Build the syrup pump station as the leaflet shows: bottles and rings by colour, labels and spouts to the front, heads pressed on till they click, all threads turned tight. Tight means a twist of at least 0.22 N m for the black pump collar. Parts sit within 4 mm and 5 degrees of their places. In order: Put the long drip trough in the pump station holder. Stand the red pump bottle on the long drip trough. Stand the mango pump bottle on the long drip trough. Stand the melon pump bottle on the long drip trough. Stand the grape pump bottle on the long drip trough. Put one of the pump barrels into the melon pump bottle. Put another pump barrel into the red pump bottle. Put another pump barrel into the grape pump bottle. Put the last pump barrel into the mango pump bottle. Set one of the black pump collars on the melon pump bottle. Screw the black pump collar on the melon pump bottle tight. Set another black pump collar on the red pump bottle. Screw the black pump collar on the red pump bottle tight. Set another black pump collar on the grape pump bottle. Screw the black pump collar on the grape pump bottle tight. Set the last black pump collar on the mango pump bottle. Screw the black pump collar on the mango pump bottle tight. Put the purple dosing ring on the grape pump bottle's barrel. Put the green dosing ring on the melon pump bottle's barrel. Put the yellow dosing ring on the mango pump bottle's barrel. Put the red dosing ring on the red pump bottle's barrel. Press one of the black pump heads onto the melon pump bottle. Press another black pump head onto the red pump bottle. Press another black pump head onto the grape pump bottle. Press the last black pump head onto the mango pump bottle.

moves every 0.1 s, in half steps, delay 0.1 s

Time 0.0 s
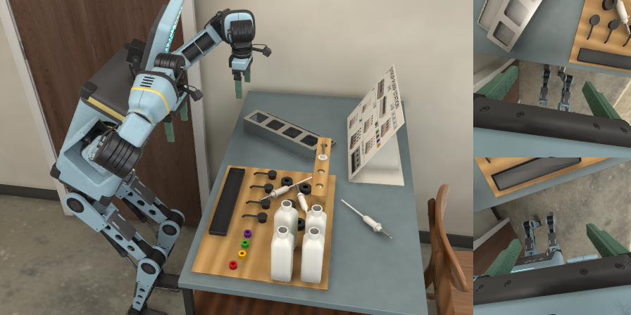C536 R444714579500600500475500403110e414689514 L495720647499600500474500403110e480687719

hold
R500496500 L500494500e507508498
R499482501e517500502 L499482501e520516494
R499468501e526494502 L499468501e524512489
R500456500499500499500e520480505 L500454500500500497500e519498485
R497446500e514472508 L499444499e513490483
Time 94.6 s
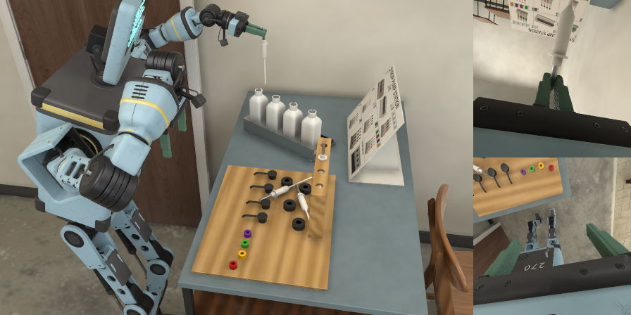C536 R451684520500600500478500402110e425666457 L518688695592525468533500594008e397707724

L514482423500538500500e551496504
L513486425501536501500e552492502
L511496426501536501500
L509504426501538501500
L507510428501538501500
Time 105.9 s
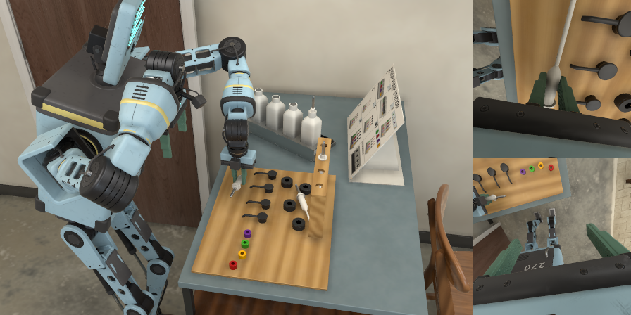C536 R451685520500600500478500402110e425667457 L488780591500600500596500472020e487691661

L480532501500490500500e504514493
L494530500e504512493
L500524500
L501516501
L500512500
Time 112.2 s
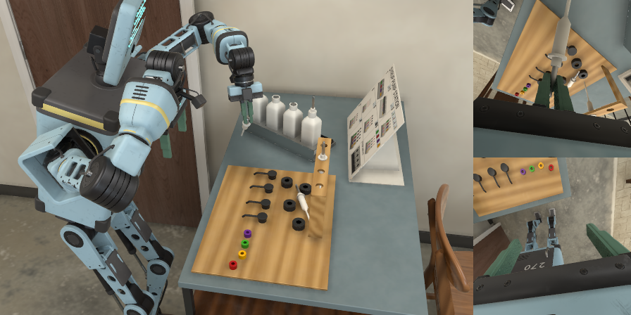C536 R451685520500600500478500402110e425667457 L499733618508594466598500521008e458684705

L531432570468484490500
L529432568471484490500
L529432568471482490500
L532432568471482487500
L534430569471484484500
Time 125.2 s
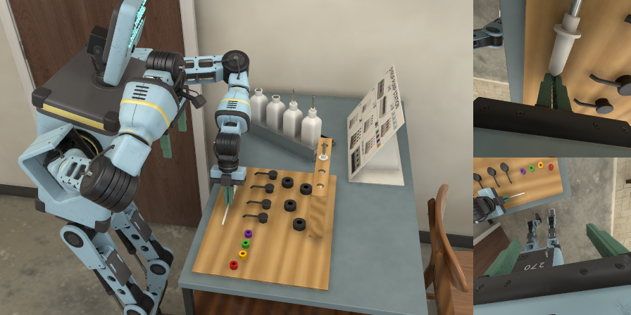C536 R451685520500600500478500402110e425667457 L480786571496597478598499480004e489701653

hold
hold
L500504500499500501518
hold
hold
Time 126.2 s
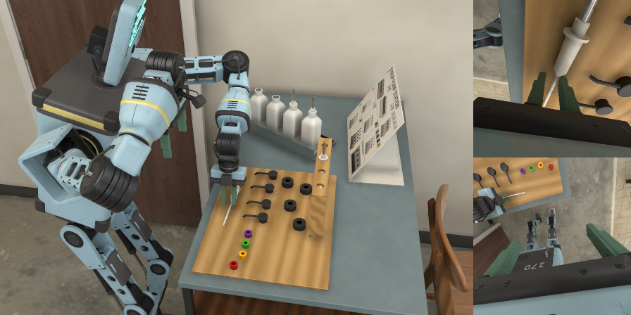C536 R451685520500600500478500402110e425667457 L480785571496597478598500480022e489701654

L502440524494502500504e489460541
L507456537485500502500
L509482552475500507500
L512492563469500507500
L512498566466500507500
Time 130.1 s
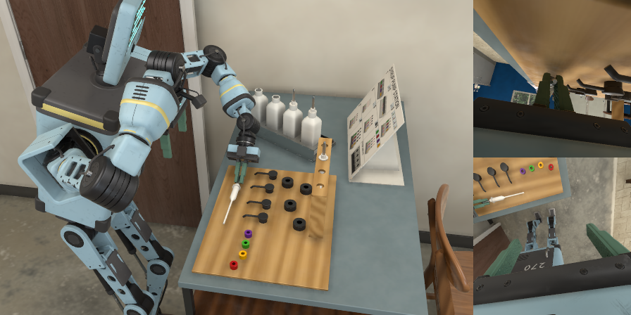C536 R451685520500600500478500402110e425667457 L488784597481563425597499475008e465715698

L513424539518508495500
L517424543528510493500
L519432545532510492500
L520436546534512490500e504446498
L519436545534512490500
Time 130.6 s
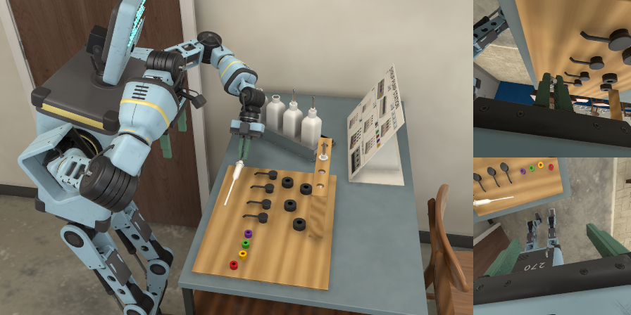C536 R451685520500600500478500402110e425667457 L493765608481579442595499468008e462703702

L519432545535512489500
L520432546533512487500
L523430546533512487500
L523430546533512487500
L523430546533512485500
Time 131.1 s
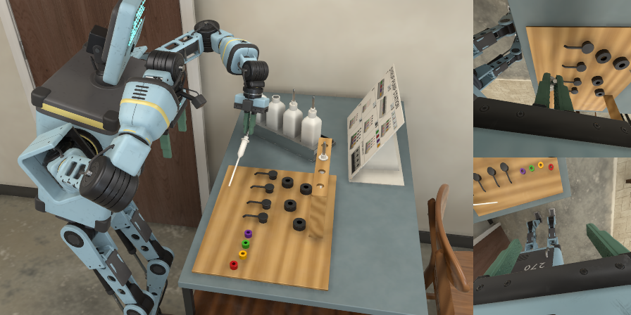C536 R451685520500600500478500402110e425667457 L499746620487595471590499457008e463691701

L523430546533514485500e505456486
L524430544532514483500e504454484
L524430544532512483500e500458489
L524430544532512483500
L524430544530512482500
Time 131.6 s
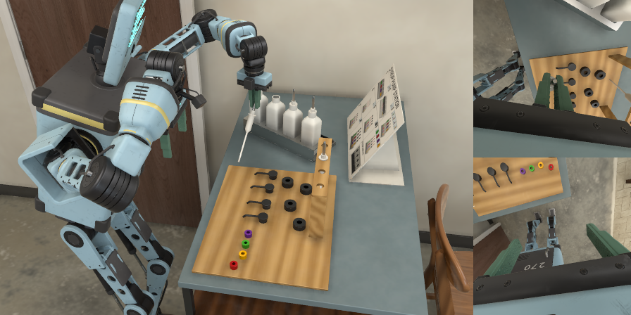C536 R451685520500600500478500402110e425667457 L505727633501600501584499446008e464679698

L524426544530512479500
L524426544530512479500
L526426543529512481500
L526426543528512479500e486468498
L526424543529512478500
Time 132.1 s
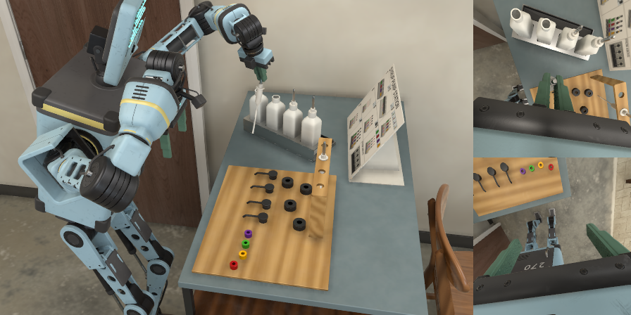C536 R451685520500600500478500402110e425667457 L513706645522594527577500436008e462671696

L524426542526510478500
L520442535519508482500
L514460524515506487500
L508480512
L503494503
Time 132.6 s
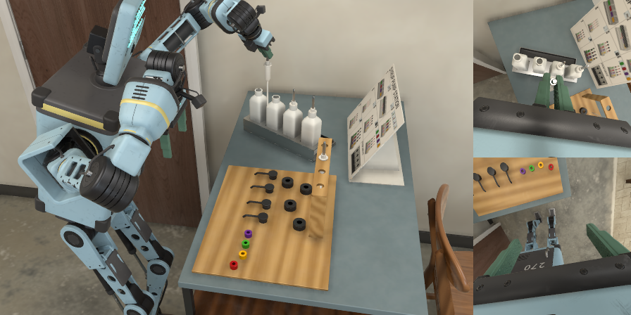C536 R451685520500600500478500402110e425667457 L518691654540582541571500430008e459666696

hold
hold
L505500513501502499500
L511502532
L519504553
L524504568
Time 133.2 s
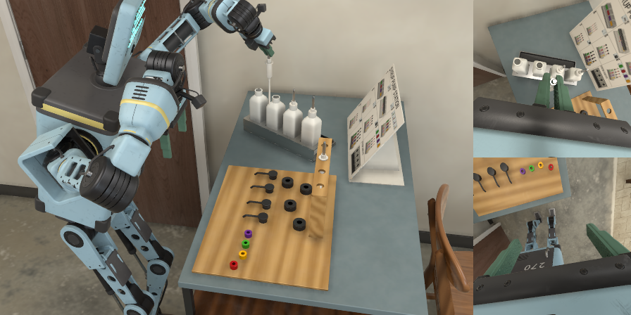C536 R451685520500600500478500402110e425667457 L520690657541581541571500429008e458667698

L527504574501498499500e480518525
L524506568e481514521
L516518548503500500500
L509536525
L503562508
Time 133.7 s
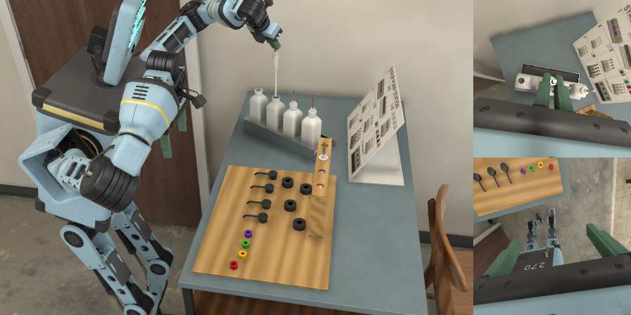C536 R451685520500600500478500402110e425667457 L526693674541581542571500430008e453672704

L501586501
L501594501
L500592500
L500574497
L499556499
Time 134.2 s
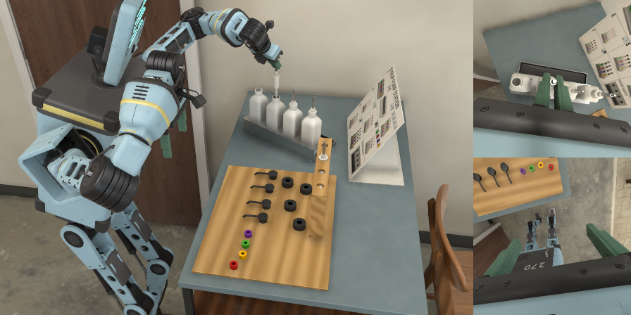C536 R451685520500600500478500402110e425667457 L527715676541581542571501430008e452682708

L500548500e497510506
L500550500e497508503
L500552500
L500552500
L500542500
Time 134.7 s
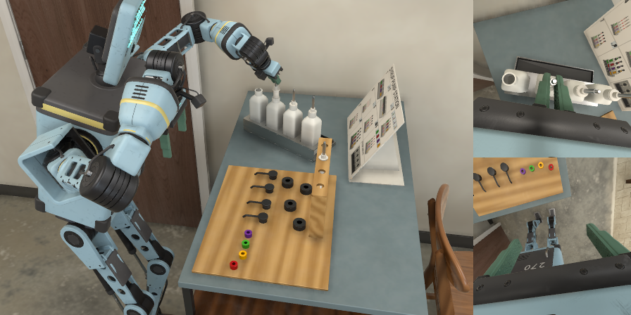C536 R451684520500600500478500402110e425666457 L527730675541581542571501430008e452685709

L501526499
L500512500
L500504500
hold
hold
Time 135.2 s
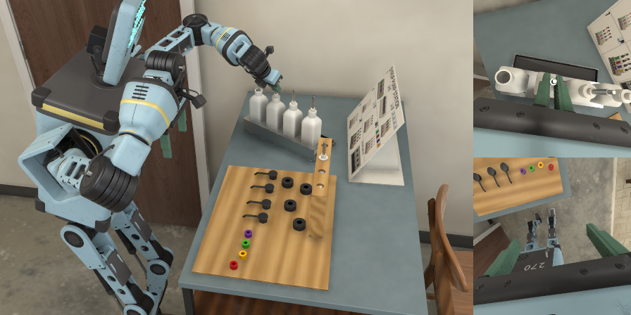C536 R451684520500600500478500402110e425667457 L527737675541581542571501430008e452687709

L500500500500500500518
hold
hold
hold
L496494496
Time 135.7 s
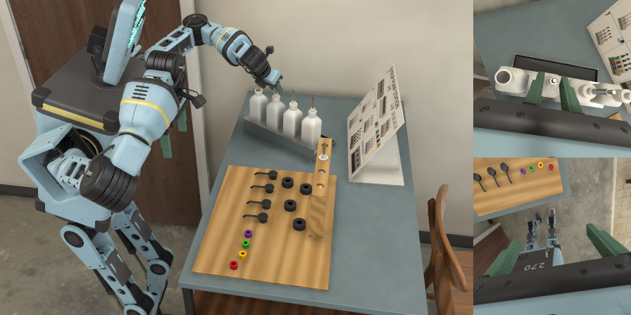C536 R451685520500600500478500402110e425667457 L527737675541581542571501430026e452687709

L491482489
L485466478
L482452467500502500500
L490458447499508501504
L510474422499514501500e538466465
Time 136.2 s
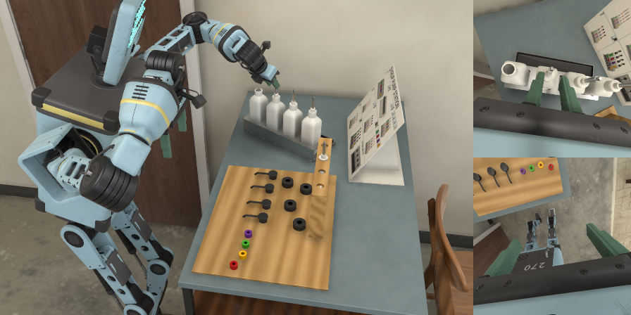C536 R451684520500600500478500402110e425667457 L523728669542581541570500428026e453685709

L528488406499518501500e552464450
L536496400497520503500e555470444
L536500400496522504500e553476440
L536496400497522503500e550478437
L534496398497522503500e548482433
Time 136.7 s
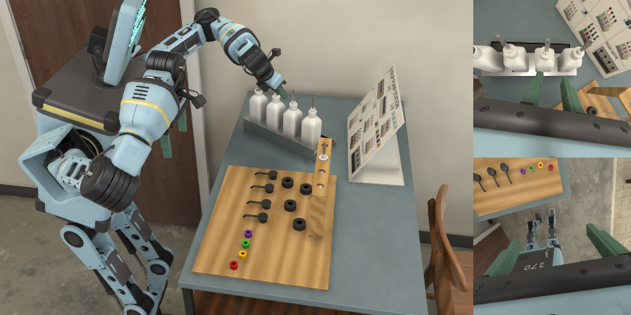C536 R451684520500600500478500402110e425667457 L531726643546583532556501417030e466677695

L534498398497522503500e544484432
L536498400497524503500
L536500400497524503500
L536498400497522503500
L534498398497522503500
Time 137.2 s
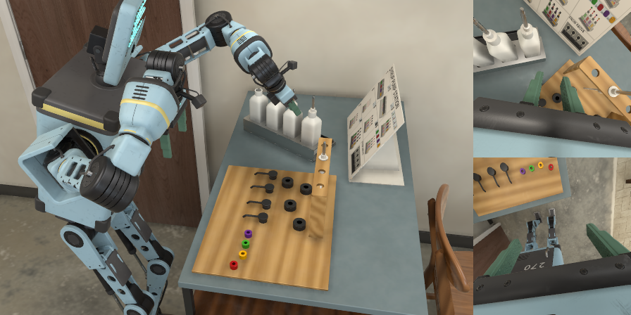C536 R451685520500600500478500402110e425667457 L540726615549585520537501407030e478673675

L534498398497522503500
L536498400497520503500
L536504402499520504500
L538510407500520503500
L534512422499518501500
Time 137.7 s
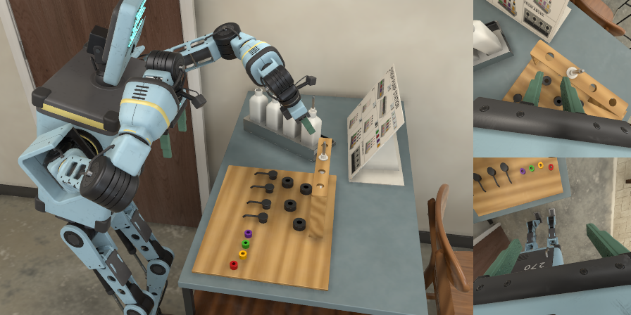C536 R451685520500600500478500402110e425667457 L549726587548587509518500402030e485675652

L525512447499512501500
L515508473
L505504491499502499500
hold
hold
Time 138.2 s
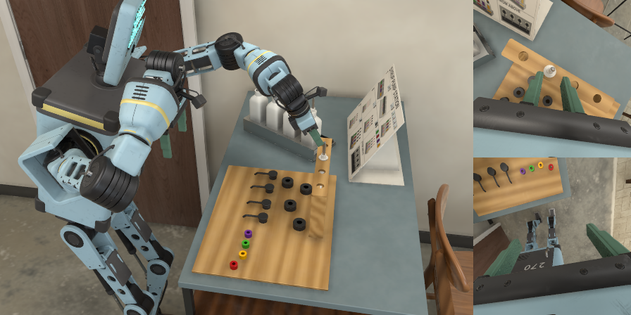C536 R451685520500600500478500402110e425667457 L554728576548588505510500401030e487678640

hold
hold
L509512503501500501500
L519526504
L524538503
L524542503
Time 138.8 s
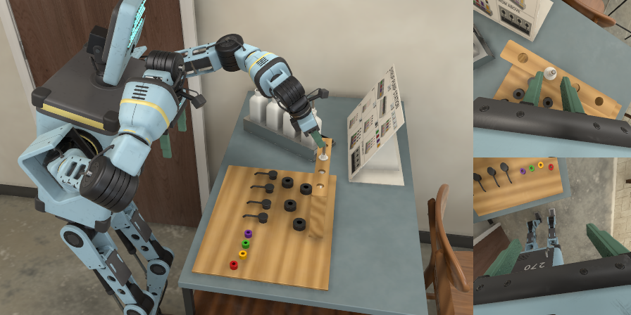C536 R451685520500600500478500402110e425667457 L556731577547588505510500401030e487680639

L519536504
L513526504
L509512503
L503504500
hold
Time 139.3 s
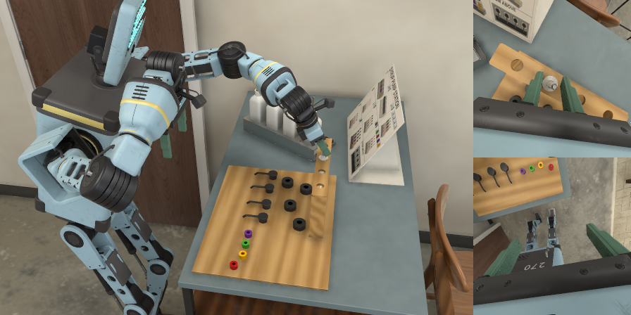C536 R451685520500600500478500402110e425667457 L560739577548588505510500401030e488685637

L500500500500500500470
hold
hold
hold
hold
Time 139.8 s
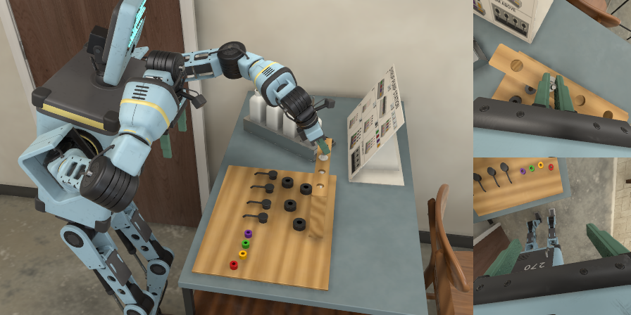C536 R451685520500600500478500402110e425667457 L560739577548588505510500401009e488685637

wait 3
L500484500
L500464500
L499434499
L499410499
L499398499
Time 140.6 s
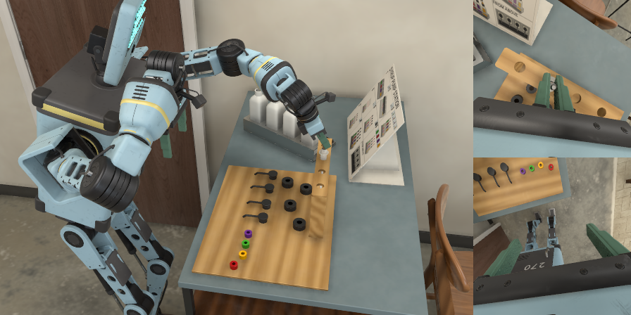C536 R451685520500600500478500402110e425667457 L560731577548588505510500401008e488681637

L497398500
L500396500
L500398500
L499408501
L496422507
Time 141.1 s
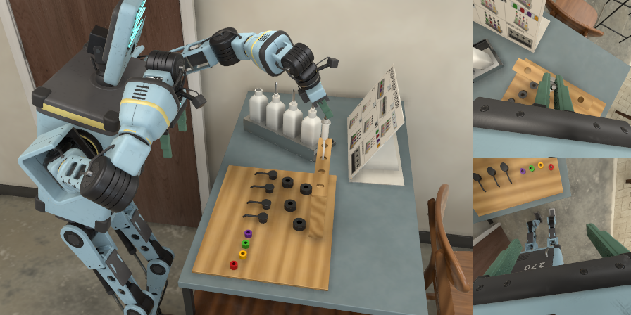C536 R451685520500600500478500402110e425667457 L560702577548588505510500401008e483669631

L483446530
L468470555
L458488578e491478609
L450500590e486484618
L447504593e479494620
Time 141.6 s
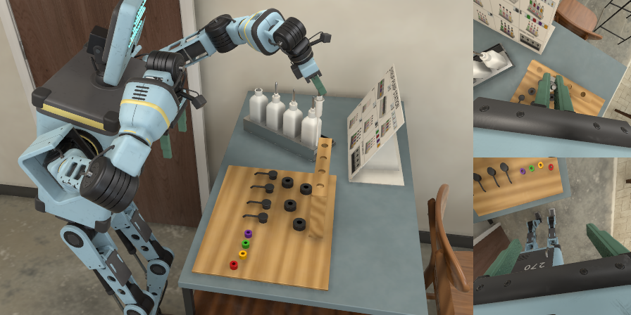C536 R451685520500600500478500402110e425667457 L554689588548587505510500401008e481662643

L445504591
L445502591
L447504590
L447504590
L447504593
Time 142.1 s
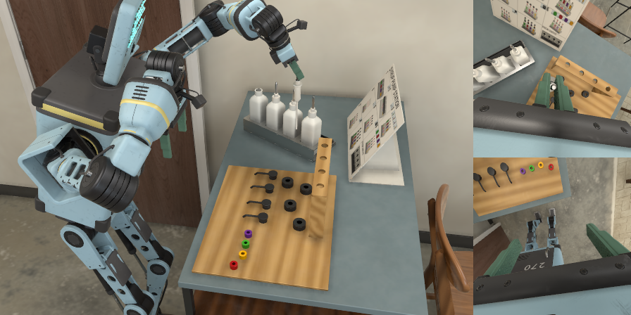C536 R451685520500600500478500402110e425667457 L540690613548588505510500401008e473662674

L447504593
L445504591
L447506590e443524573
L448504591
L447504593
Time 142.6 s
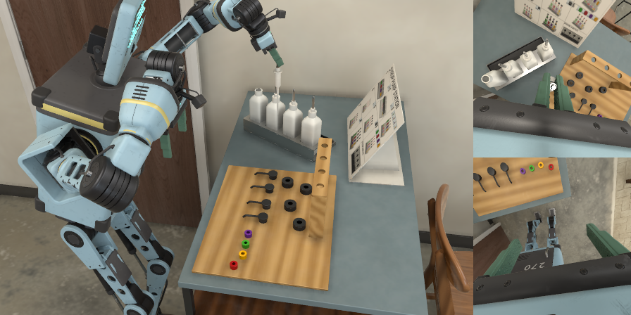C536 R451685520500600500478500402110e425667457 L526691639548588505510500400008e460669697

L445506591
L447504590
L447504590
L448504588503498500500
L451504583
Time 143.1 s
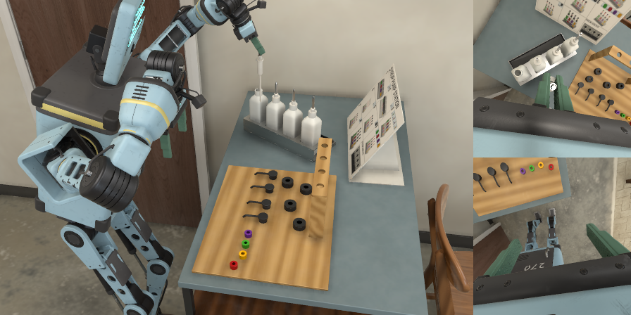C536 R451685520500600500478500402110e425667457 L512692664548588504510500400008e443682714

L464502562
L477500539
L491500519
L497500506
hold
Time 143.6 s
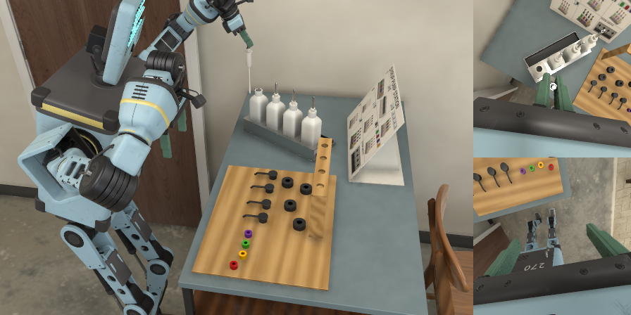C536 R451685520500600500478500402110e425667457 L503692679548588506510501401008e433691719

hold
L510500510
L522502523
L534502537
L540504545499500499500
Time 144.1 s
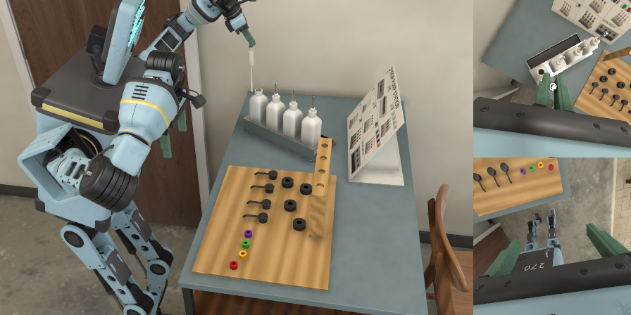C536 R451685520500600500478500402110e425667457 L507692683547588506510501401008e433691719

L530520533
L515540516
L506564505
L501584501
L500594500
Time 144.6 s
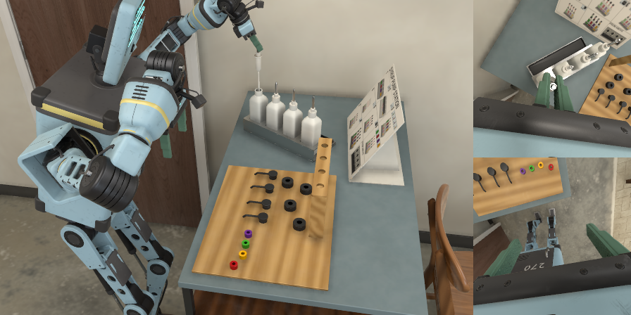C536 R451685520500600500478500402110e425667457 L512704689548588505511500401008e431695720

L500590500
L500572500
L500554500e483518501
L500548500e489518498
L500548500
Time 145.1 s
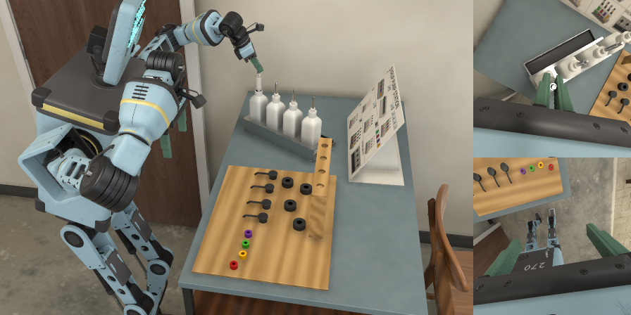C536 R451685520500600500478500402110e425667457 L512724689548588505511500401008e423702723

L500550500
L500554500
L500540500
L500526500
L500512500
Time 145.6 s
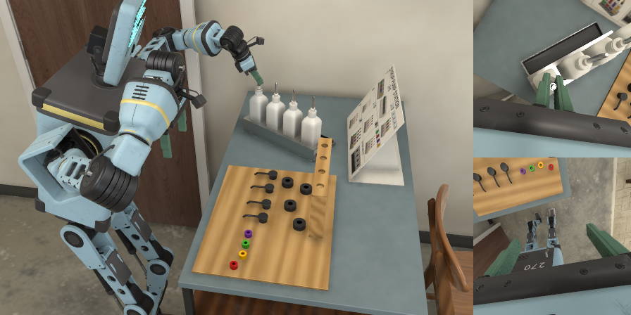C536 R451685520500600500478500402110e425667457 L512737689548588505511500401008e420704723

hold
hold
L500502500500500500517
hold
hold
hold
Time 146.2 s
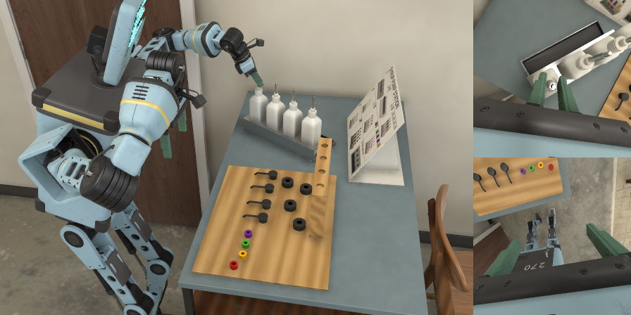C536 R451685520500600500478500402110e425667457 L512738689548588505511500401025e420705723

L500498500
L493486499
L484472496
L471452493
L460440485500500503534
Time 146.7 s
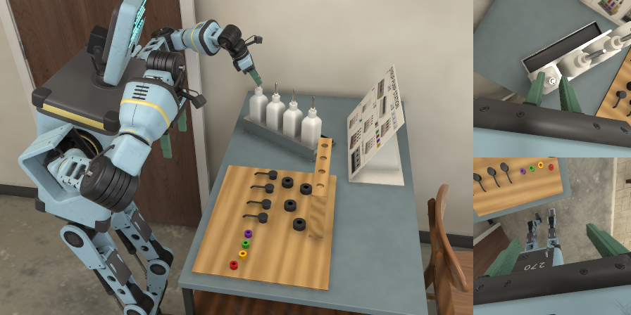C536 R451685520500600500478500402110e425667457 L510734688548588505510500401025e419705723

L460454463499498507500
L471482440498498511500
L490514423498498514500
L507536413499498516500
L521546416498500514500
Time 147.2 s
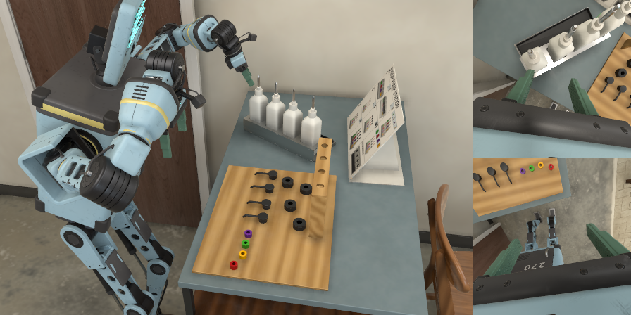C536 R451685520500600500478500402110e425667457 L502728674540591505512500401059e424701722

L529548418498500511500
L534550419498502511500e584464466
L535550421498502511500e582464459
L534550419498502511500
L531552420498500511500
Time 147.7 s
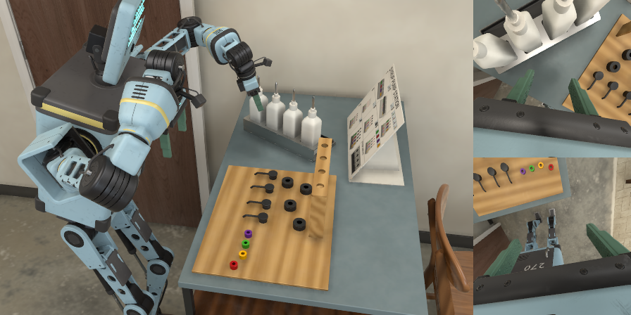C536 R451684520500600500478500402110e425666457 L510742651529596504512500401059e447691713

L532550421498500511500
L532550421498502511500
L532552421498502511500e571496432
L534552422496502510500
L535550424496500510500
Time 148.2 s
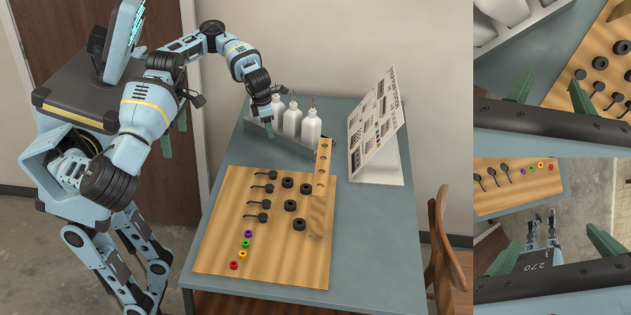C536 R451685520500600500478500402110e425667457 L518757629517598502511500401059e468689695

L535548421498500511500
L534552422499502513500
L534552422496502513500
L533550427496500513500
L530548432498500511500
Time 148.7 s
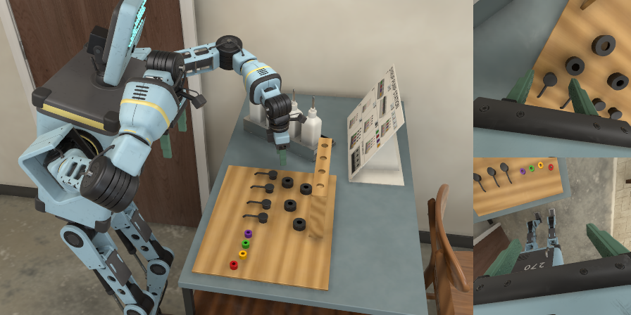C536 R451685520500600500478500402110e425667457 L528771607505600500511500401059e483695673

L524536448499502507500
L514522467
L508508486499500501500
hold
hold
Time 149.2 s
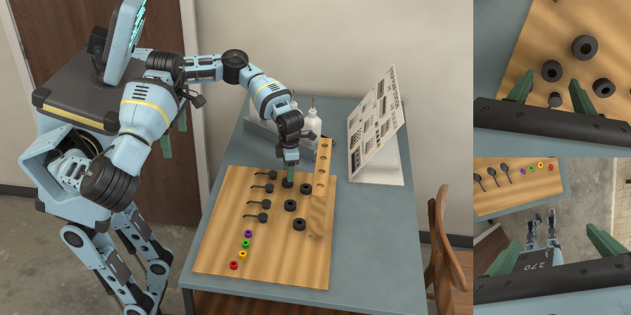C536 R451684520500600500478500402110e425667457 L532778597499600500510500401059e488701657

hold
L497512500501500499500
L497524500
L497536500
L500542500e500514492
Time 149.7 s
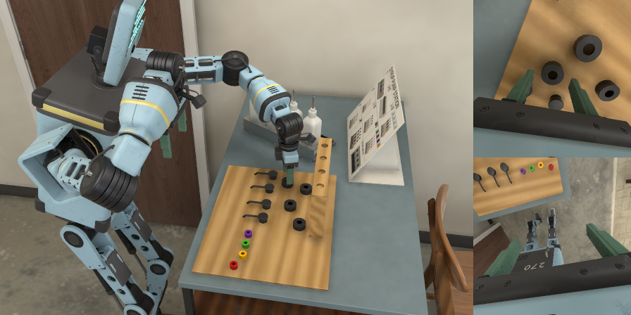C536 R451685520500600500478500402110e425667457 L532781597500600500510500401059e488703657

L500538500
L503524500
L500514500
hold
hold
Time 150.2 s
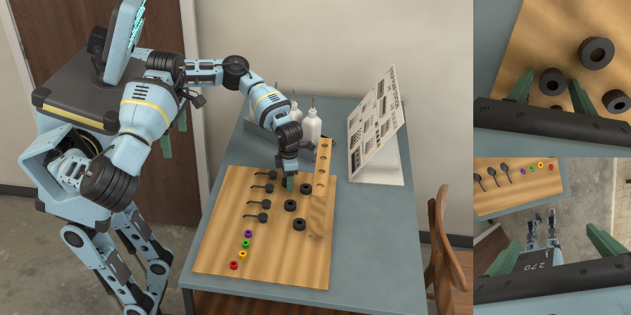C536 R451685520500600500478500402110e425667457 L532789597500600500510500401059e488706655

L500498500501500499472
hold
hold
hold
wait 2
L500486500
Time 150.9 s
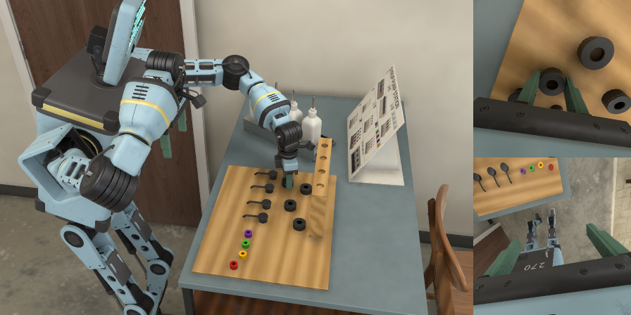C536 R451685520500600500478500402110e425667457 L532789597501600501510501401040e488706655

L500466503
L502440513499494499500
L504422525499488499500
L507414539500482500500
L509414549500476500500
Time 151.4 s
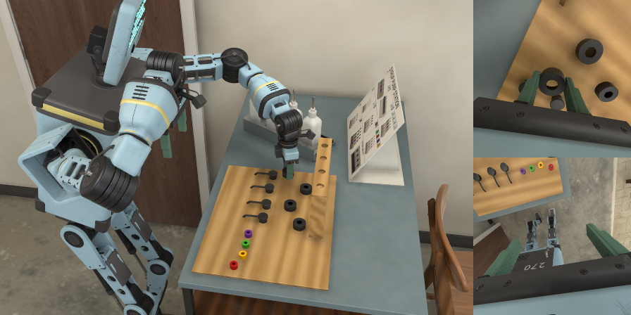C536 R451685520500600500478500402110e425667457 L532776600502600500515500401040e487700660

L515416552500474500500
L520418552501474501500
L525418553501472501500
L526418554500472500500e488462519
L528420556500474500500e488462516
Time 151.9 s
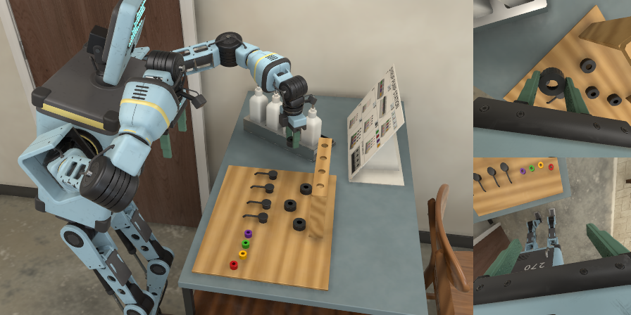C536 R451685520500600500478500402110e425667457 L537753614501600501538500408040e484689670

L529422554499474501500e489466509
L527422553499472501500
L527420553500472500500
L532428557501472501500
L539436561501474501500
